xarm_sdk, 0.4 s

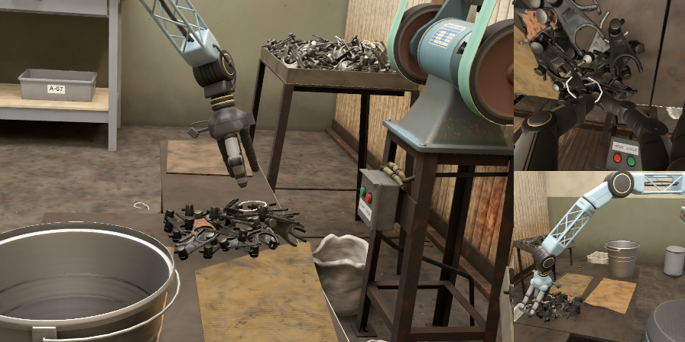R 877 322 556, 27 -31 -91, 22 94 -25, 12, tips 0 -19 176, 30 122 159, 0 16 178, -30 122 159. Camera 638 -1160 1071, 17 93 -31, 98 -16 8
arm.set_servo_cartesian([877.3, 322.3, 556.2, -164.6, 19.0, 172.1])
arm.set_gripper_position(65)
arm.move_thumb(0.0, -18.8, 176.0)
arm.move_index(30.3, 122.2, 159.2)
arm.move_middle(0.0, 16.1, 177.7)
arm.move_ring(-30.3, 122.2, 159.2)

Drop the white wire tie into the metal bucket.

arm.set_servo_cartesian([885.9, 311.0, 516.5, -164.7, 19.1, 172.2])
arm.set_gripper_position(66)
arm.move_thumb(0.0, -19.2, 175.6)
arm.move_index(30.3, 125.0, 156.5)
arm.move_middle(0.0, 16.8, 177.4)
arm.move_ring(-30.3, 125.0, 156.5)
